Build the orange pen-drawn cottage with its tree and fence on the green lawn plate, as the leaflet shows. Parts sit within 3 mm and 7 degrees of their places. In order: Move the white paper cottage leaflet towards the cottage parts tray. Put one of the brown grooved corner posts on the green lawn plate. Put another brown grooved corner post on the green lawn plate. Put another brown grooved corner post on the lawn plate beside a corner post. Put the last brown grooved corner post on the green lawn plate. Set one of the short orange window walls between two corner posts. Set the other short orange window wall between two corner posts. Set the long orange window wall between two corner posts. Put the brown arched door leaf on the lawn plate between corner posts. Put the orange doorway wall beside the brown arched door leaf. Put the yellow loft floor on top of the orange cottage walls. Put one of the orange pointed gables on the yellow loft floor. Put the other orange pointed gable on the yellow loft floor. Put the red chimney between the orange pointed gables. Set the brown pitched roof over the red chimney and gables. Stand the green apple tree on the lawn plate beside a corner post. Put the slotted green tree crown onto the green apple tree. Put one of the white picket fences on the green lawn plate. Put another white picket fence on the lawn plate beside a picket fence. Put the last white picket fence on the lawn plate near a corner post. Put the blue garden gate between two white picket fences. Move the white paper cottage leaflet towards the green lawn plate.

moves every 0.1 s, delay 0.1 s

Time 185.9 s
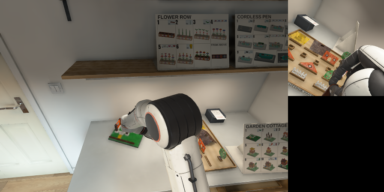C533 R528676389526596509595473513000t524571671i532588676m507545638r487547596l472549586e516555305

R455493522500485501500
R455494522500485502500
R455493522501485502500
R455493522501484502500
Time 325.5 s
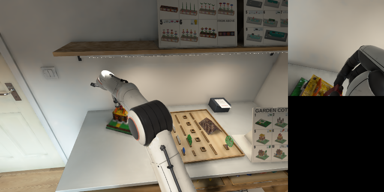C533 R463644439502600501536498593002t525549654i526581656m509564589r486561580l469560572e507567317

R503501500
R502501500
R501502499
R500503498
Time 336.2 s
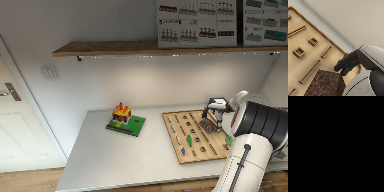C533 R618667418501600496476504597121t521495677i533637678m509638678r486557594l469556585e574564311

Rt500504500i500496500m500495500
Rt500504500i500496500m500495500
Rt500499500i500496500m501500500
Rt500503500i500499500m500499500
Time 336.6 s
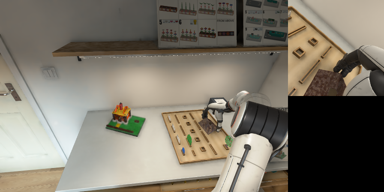C533 R618667418501600496476504597114t521498677i533633678m508633678r486557594l469556585e574564311

Rt500510501i500498500m500496500r500500497l501500497
Rt500517502i500496501m500493500r500500496
Ri500494501m500492500r500500496l501501496
Rt500515501i500492501m500491500r500500496l501501496
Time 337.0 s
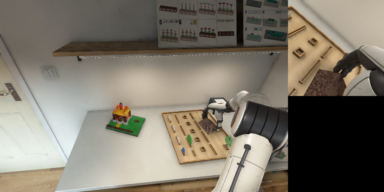C533 R618667418501600496476504597112t521500677i533633678m509633678r486557591l470556582e574564311

Rr500500496
Rr500500496l500501497
Rt501515501r500501496l500501497
hold
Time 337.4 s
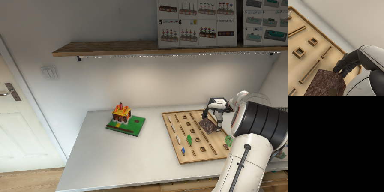C533 R618667418501600496476504597111t521500677i534632678m509633678r486557586l470558578e574564311

Rr499501496l500501497
hold
R499497498r499501497l500501497
R499493498
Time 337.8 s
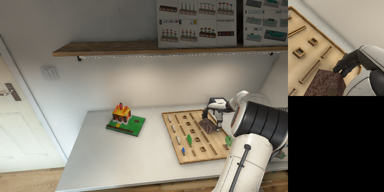C533 R618667418501600496476504597111t522500677i534632678m509633678r486558582l469559574e574564311

R497485499r500502498
R493477500500498500500
R483473501500496500500
R471474502500494500500i499492501r500502499
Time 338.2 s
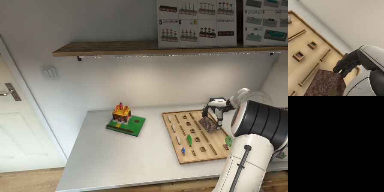C533 R617661418501600496475504597111t522500677i534632678m509633678r486560580l469559573e573563310

R462479503500493500500
R457485503500492500500
R455489503500491500500
R455490503500491501500
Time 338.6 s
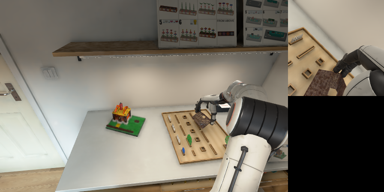C533 R599652420502600497464504593111t522500677i533632678m509633678r486561579l469559572e564557307

R454491503500491501500
R455491503500491501500
R454491503499490501500
R456490503500490501500
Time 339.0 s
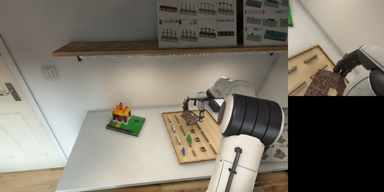C533 R582649422502600497453504588111t522500677i533632678m509633678r486561579l469559572e559555306

R455490503500489501500
R455490502500489501500
R456491503500490501500
R456491503500489501500
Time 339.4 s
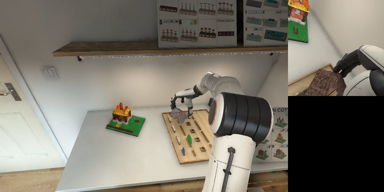C533 R560645423503600497438504578111t522500677i533632678m509633678r486561579l469559572e553554307

R455491503500489501500
R456492503500489501500
R456491503500489501500
R455491503500490501500
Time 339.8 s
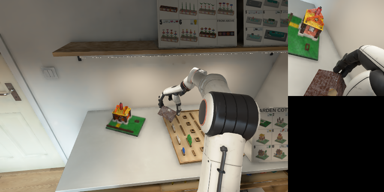C533 R543642425503600497427504568111t522500677i533632678m509633678r486561579l469559572e549554309

R455490503500490501500
R455491503500490501500
R457492503500490501500
R456491503500491501500
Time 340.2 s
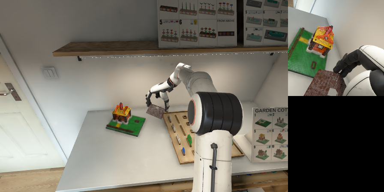C533 R523638427503600497417504555111t522500677i533632678m509633678r486561579l469559572e543556312

R455490503500491501500
R456491503500491501500
R456492505501492501500
R457493506501493501500
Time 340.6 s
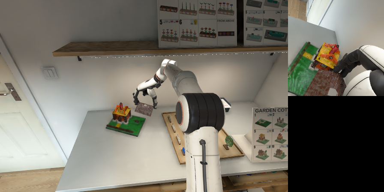C533 R501634429504600497409504541111t522500677i533632678m509633678r486561579l469559572e536561319

R455494507500493502500
R457497509500494501500
R457499511500496501500
R458499512
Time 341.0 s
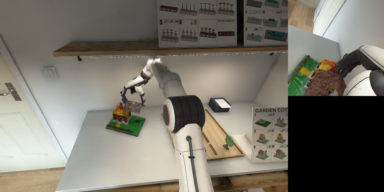C533 R481632433504600497405504532111t522500677i533632678m509632678r486561579l469559572e528570328

R461500512
R467500510
R476499508
R486499505
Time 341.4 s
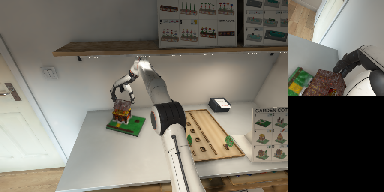C533 R466633437503600497405504531111t522500677i533632678m509632678r486561579l469559572e522580334

R493499502501500501500
Rt499515501
R501498500
hold
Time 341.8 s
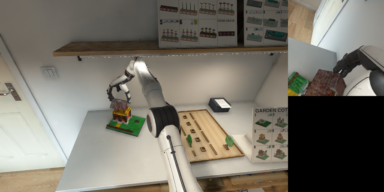C533 R462633439503600498405504531111t521500677i533632678m509633678r486561579l469559572e520585336

hold
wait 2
R503499499
hold
hold
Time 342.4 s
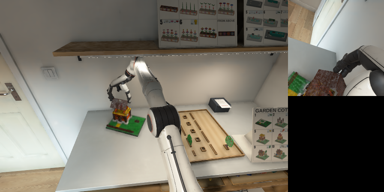C533 R462633439503600498405503531111t521500677i533632678m509633678r486561579l469559572e520584336

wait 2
R502501499
R502502499499500500500t501515501
R502503499
R501503499499500501500
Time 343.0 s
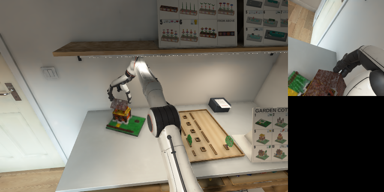C533 R462633439503600497405503531111t521500677i533632678m509633678r486561579l469559572e520585336

R501502499
R502502499499500500500
R502502499
R501502499
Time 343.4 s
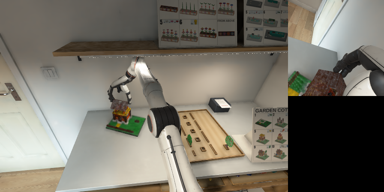C533 R463635439502600496405503531111t521500677i533632678m509633678r486561579l469559572e520586337

R500501498
R501501498
R501501499
R501501499
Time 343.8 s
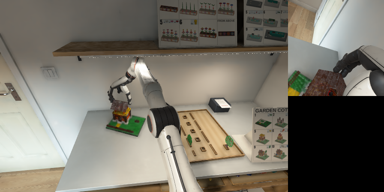C533 R463636439502600495405504531111t521500677i533632678m509633678r486561579l469559572e520586337

R501501499
R501502499
R501504499
R501504499
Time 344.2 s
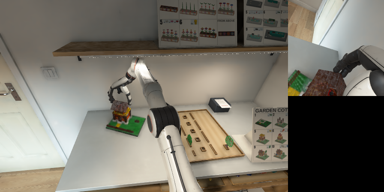C533 R463637439502600496405504531111t521500677i533632678m509633678r486561579l469559572e520586337

R501504499
R501504499
R501504499
R501504498
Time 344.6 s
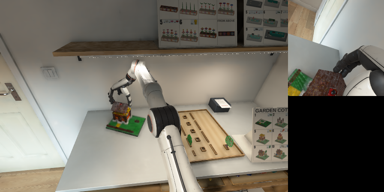C533 R463640439502600496405504531111t521500677i533632678m509633678r486561579l469559572e520585337

R501504498
R501504499
R501505499
R501505499
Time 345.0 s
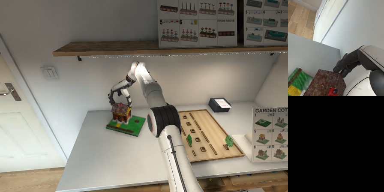C533 R463643439502600495405504531111t521500677i533632678m509633678r486561579l469559572e520585336

R501504499
R502504499
R501505499
R501499499
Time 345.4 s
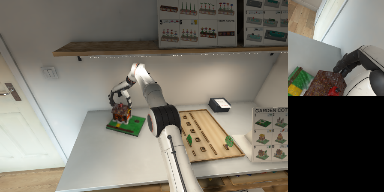C533 R463644439502600496405504531111t521500677i533632678m509632678r486561579l469559572e520584336

hold
hold
hold
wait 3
R501501500
